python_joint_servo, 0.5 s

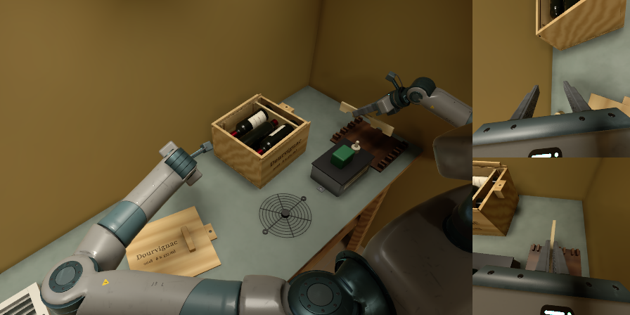R joints 28 61 -23 104 -117 61 11, 685 -440 126, 64 23 -73, 26 -96 -8, 8. L joints 76 58 -81 117 -132 59 -5, 703 267 184, 68 -19 -71, -72 -36 -59, 63. Torso joints 774. Base. Camera -33 425 989, 61 -29 -73, -45 -90 -2
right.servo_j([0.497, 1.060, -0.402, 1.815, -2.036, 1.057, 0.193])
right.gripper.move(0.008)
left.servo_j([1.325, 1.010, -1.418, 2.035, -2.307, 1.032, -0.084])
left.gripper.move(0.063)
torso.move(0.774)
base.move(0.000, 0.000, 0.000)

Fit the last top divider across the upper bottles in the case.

right.servo_j([0.816, 0.836, -0.532, 1.834, -2.228, 1.362, 0.443])
right.gripper.move(0.000)
left.servo_j([1.325, 1.010, -1.418, 2.037, -2.308, 1.032, -0.084])
